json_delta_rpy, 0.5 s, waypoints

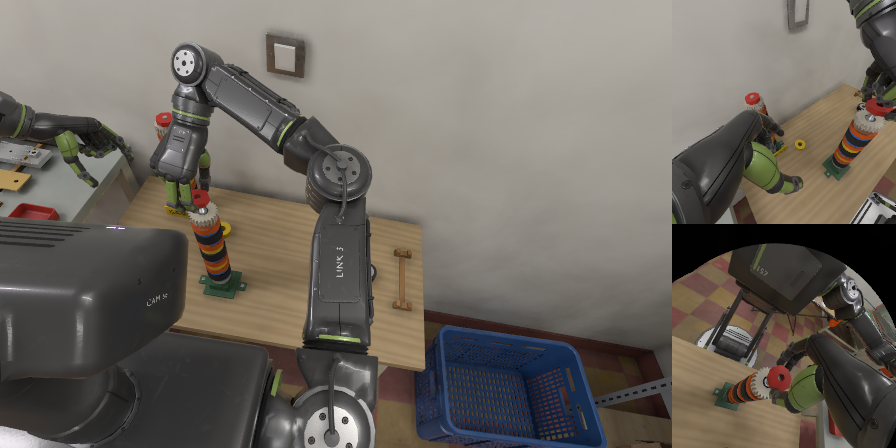R 388 70 354, 0 0 -100, -98 17 0, 34, tips 16 21 124, 24 70 125, 6 70 125, -10 43 56, -22 42 51. L 437 261 337, -17 -47 -87, -94 34 0, 48, tips 15 -4 125, 15 -90 126, 6 -43 74, -10 -41 66, -22 -39 59. Base. Camera -17 -174 868, 61 -3 -79, 11 -99 13

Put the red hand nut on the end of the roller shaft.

{"right": {"position": {"x": 1.2, "y": -3.2, "z": -7.1}, "grip": 0.20, "thumb": {"thumb_x": 1.6, "thumb_y": 15.1, "thumb_z": -3.0}, "index": {"index_x": -0.7, "index_y": -7.2, "index_z": -2.1}, "middle": {"middle_x": -0.2, "middle_y": -6.6, "middle_z": -2.0}, "ring": {"ring_x": -0.1, "ring_y": -0.2, "ring_z": 0.1}, "little": {"little_x": 0.5, "little_y": -0.4, "little_z": 0.1}}, "left": {"position": {"x": -0.1, "y": 0.0, "z": 0.0}, "grip": 0.49, "thumb": {"thumb_x": 0.1, "thumb_y": 0.1, "thumb_z": 0.1}, "index": {"index_x": -0.1, "index_y": -0.8, "index_z": -0.3}, "middle": {"middle_x": 0.5, "middle_y": -0.3, "middle_z": -0.6}, "little": {"little_x": 0.5, "little_y": 0.0, "little_z": -0.2}}}
